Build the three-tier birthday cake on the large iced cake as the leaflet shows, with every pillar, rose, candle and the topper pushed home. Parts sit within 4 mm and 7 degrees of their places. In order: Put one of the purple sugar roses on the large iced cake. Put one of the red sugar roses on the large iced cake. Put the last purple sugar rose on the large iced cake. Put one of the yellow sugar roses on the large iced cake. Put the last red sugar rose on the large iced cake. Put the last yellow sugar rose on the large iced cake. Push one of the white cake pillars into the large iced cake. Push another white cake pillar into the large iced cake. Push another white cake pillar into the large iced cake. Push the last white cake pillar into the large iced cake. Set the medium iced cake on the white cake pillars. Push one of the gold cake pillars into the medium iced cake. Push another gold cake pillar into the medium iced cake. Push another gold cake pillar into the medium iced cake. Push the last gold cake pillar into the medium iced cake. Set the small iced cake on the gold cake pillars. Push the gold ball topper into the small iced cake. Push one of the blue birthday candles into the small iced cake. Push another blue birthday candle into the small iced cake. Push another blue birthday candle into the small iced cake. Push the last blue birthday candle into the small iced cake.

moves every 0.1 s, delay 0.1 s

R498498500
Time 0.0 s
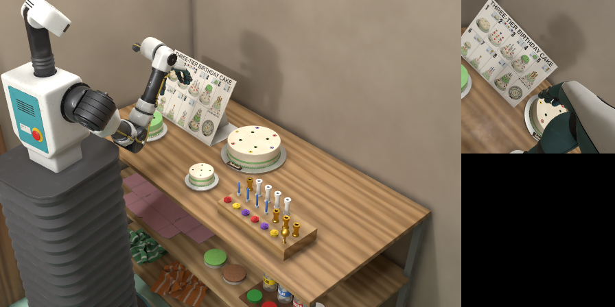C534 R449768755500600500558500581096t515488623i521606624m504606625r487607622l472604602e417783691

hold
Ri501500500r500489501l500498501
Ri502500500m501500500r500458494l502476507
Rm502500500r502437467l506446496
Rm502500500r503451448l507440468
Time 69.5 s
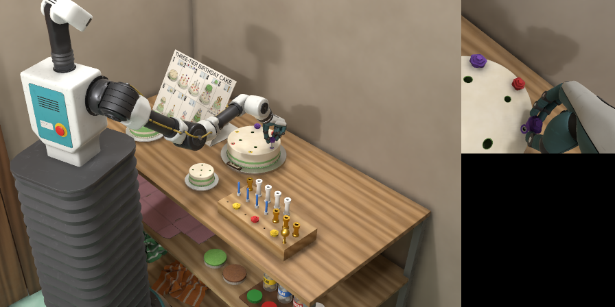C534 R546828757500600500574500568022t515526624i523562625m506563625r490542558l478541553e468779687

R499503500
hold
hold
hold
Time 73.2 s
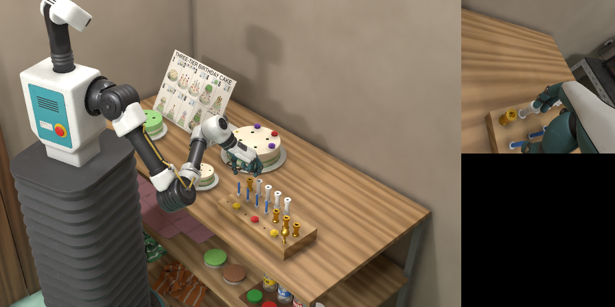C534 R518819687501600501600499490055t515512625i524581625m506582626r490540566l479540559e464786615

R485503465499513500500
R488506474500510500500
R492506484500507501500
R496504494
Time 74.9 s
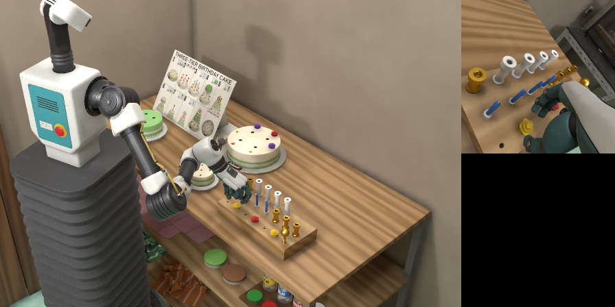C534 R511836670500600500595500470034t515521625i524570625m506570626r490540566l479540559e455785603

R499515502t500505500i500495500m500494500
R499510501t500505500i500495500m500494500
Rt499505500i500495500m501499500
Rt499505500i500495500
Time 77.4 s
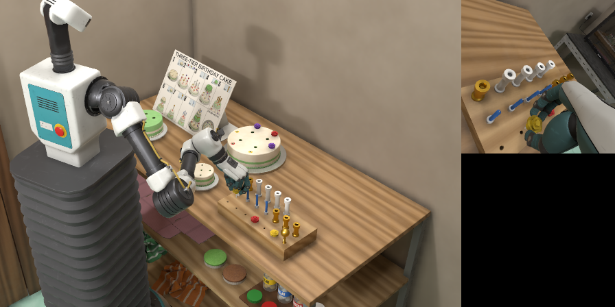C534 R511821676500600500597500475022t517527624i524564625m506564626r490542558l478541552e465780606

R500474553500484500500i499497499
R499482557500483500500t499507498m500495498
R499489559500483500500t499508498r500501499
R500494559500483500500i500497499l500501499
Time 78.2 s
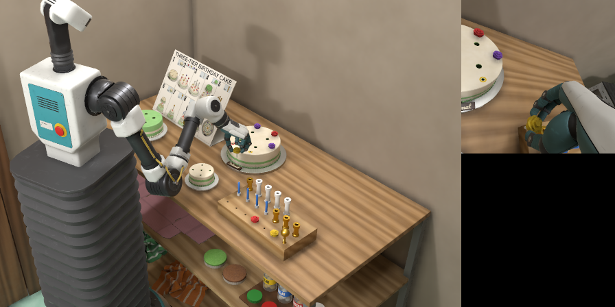C534 R511811720500600500598500521022t516527624i524563625m507564626r490543557l478542551e447801659

R499507557500482500500l501500500
R499508557501483500500r500500499
R499509556501483499500l500500499
R500510556501483499500
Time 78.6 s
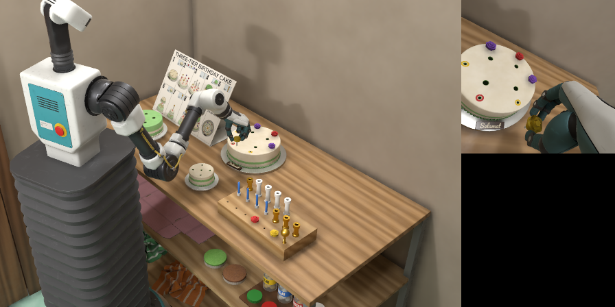C534 R511814743500600500590501544022t516527624i524563625m507564626r490543557l479542552e444798676

R500512555501483500500
R500513554501483500500
R499513552501484500500
R499513548501485500500
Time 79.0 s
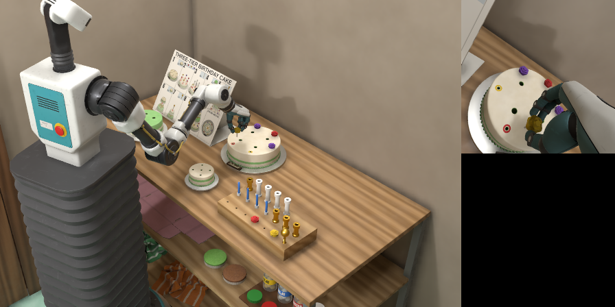C534 R511818763500600500579501562022t516527624i524563625m507564626r490543556l478542551e445792687

R500512541501487500500
R500511535501489500500
R500510526501492499500
R499508520501494499500
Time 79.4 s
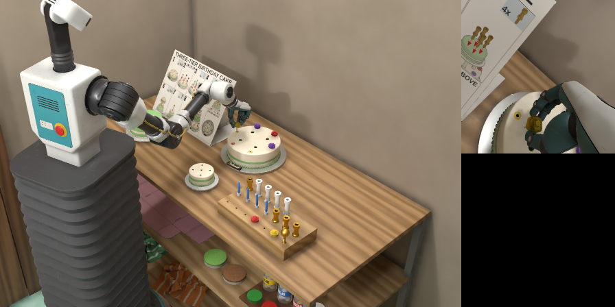C534 R510824782500600500564500577022t516527624i524563625m507564626r490543556l478542551e448781701

R499505511
R499501504500499500500
hold
hold
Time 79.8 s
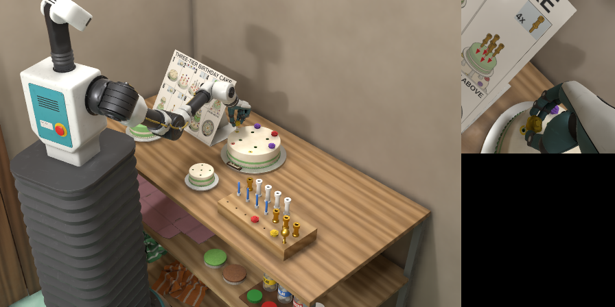C534 R510826787500600500561500579022t516527624i524563625m507564626r490543556l478542551e448778703

hold
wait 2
R499498498
hold
R498498498
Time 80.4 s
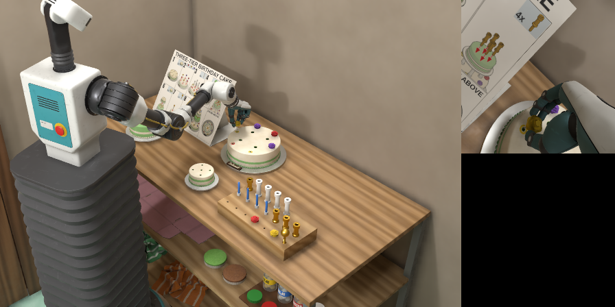C534 R511826786500600500561500579022t516527624i524563625m507564626r490543556l478542551e448779703

hold
hold
R498500501499500498500
R498503501498499497500
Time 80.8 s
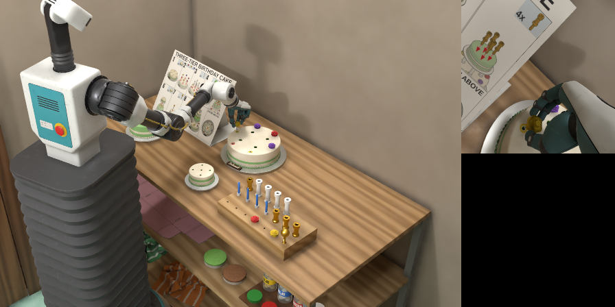C534 R510826786500600500561500579022t516527624i524563625m507564626r490543556l478542551e448779702

R498506501498499497500
R499506499
R499504499
hold
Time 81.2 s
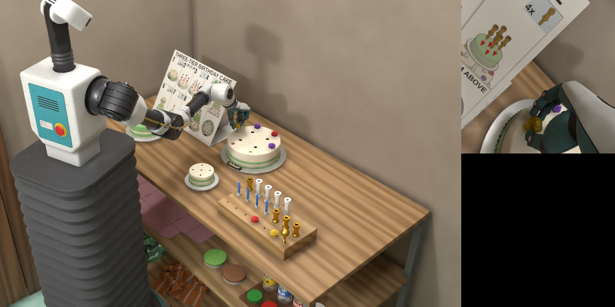C534 R510829786503600498560500580022t516527624i524563625m507564626r490543556l478542551e448778703

hold
hold
hold
hold
hold
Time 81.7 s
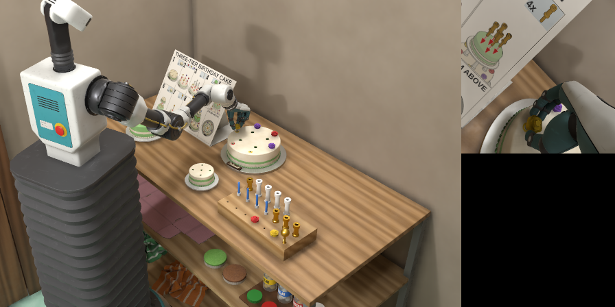C534 R510830786503600498560500580022t516527624i524563625m507564626r490543556l478542551e448779703

R499497500
hold
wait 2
R498507499
R498515499
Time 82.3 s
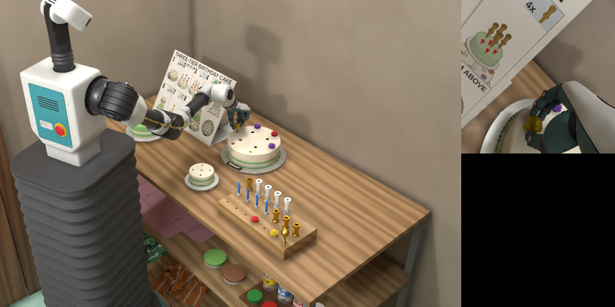C534 R510829786503600498560500580022t516527624i524563625m507564626r490543556l478542551e448778703

R498513499
R499504500t501508499m499494498
hold
hold
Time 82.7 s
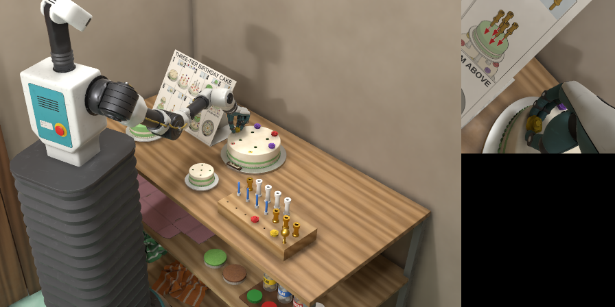C534 R510834786503600498560500580022t516527624i524563625m506564626r490543556l478542551e448778703

hold
Rt500504499i500499500m500497499
R499498500t499500500i500499500m501500500
Rt500498500i500502500m500502500
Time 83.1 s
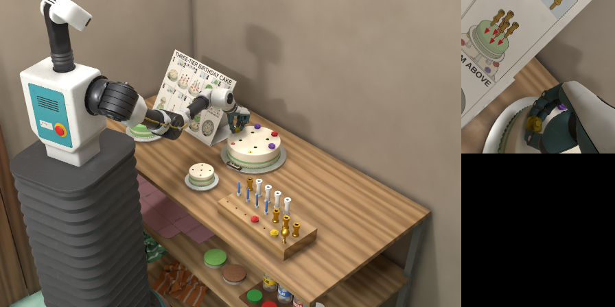C534 R510834786503600498560500580022t517527625i524563625m506563626r490543556l478542551e448778704

Rt500496500i500504500m500504500
Rt500494500i500508500m500509500r500499502l500499501
Rt499496500m500507500r500499504l500500503
Rt499499500l500499504
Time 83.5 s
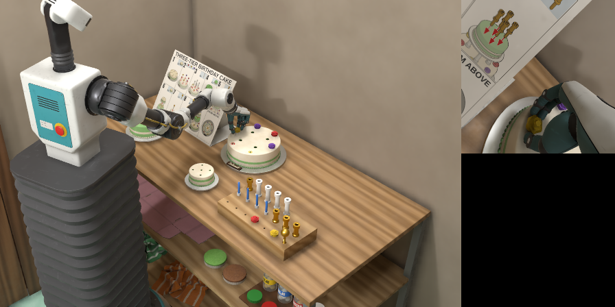C534 R510834786503600498560500580034t516521625i524569625m506570626r490542557l478541552e448778704

Rr500499506
R498492499t499491500i499510501m500510500l501498504
R498481499r500499505
R499474491500503500500r500500502l501499503
